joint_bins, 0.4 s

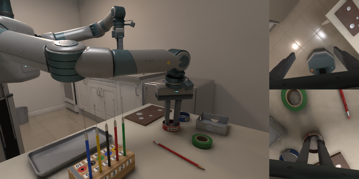R joints 73 34 -67 49 78 -88 107, 773 -382 868, 1 14 -99, -100 10 0, 24. L joints 106 20 -89 89 -75 97 -110, 618 53 1131, 0 0 -100, 0 -100 0, 128. Torso joints 717. Camera 539 -898 1142, 17 96 -22, 98 -18 -3

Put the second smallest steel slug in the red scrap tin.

129 128 128 128 128 126 128 68 128 128 128 128 128 128 128 255 128
